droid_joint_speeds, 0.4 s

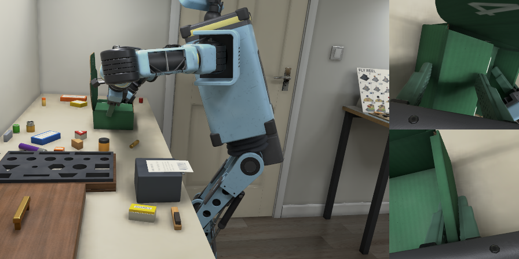R joints 100 32 -102 111 43 -62 72, 515 -72 23, 50 21 -84, 36 -93 -1, 13. L joints 105 55 -98 129 58 -52 109, 447 132 90, 40 -43 -81, 30 -78 55, 60. Torso joints 450. Base. Camera -107 1436 434, 15 -95 -28, -98 -18 9

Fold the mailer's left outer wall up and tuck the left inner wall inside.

[0.00, 0.00, 0.00, 0.00, 0.00, 0.00, 0.00, 0.89, 0.14, -0.34, -0.08, -0.16, 0.18, -0.51, 0.01, 0.51, 0.000, 0.000, 0.000, 0.000]
